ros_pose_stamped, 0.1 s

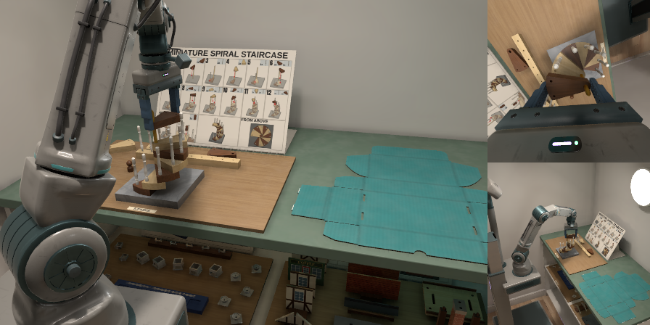R 530 48 180, 0 1 -100, -95 32 1, 81. Camera -319 -362 511, 87 22 -44, 23 -97 -3
pose: {position: {x: 0.5302, y: 0.0485, z: 0.1796}, orientation: {x: -0.582, y: 0.813, z: 0.004, w: 0.000}}
gripper: {position: 0.0806}

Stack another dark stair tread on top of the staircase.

pose: {position: {x: 0.5303, y: 0.0486, z: 0.1525}, orientation: {x: -0.582, y: 0.813, z: 0.004, w: 0.001}}
gripper: {position: 0.0707}
